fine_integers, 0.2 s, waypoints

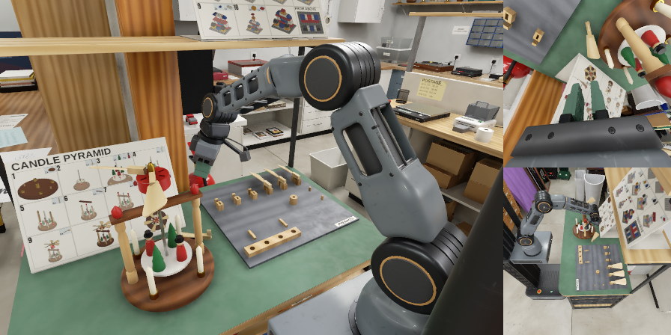R 582 174 236, 17 24 -96, -84 55 -1, 15. Base. Camera -103 389 622, 78 -42 -47, -47 -88 2
58214,17356,23576,-13655,25196,1919,1500,0,0,0

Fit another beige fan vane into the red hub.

56466,16526,12376,-16053,28723,-2311,1500,29,3,3
